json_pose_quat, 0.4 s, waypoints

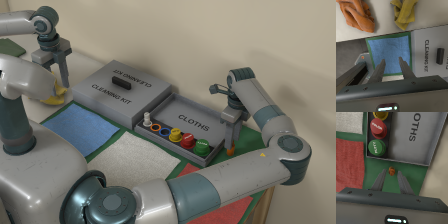R 680 -211 62, 0 1 -100, 100 0 0, 42. L 441 352 188, 0 -1 -100, 100 0 0, 49. Base. Camera -268 -618 1048, 62 44 -65, 58 -81 0
{"right": {"position": [0.680, -0.211, 0.062], "rotation": [0.001, -0.706, -0.709, -0.002], "gripper": 0.042}, "left": {"position": [0.441, 0.352, 0.188], "rotation": [0.002, 0.706, 0.708, -0.001], "gripper": 0.049}, "base": [0.000, 0.000, 0.000]}

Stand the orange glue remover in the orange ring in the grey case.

{"right": {"position": [0.680, -0.211, 0.036], "rotation": [-0.001, -0.706, -0.708, -0.003]}, "left": {"position": [0.440, 0.352, 0.188], "rotation": [0.003, 0.707, 0.707, -0.001]}}
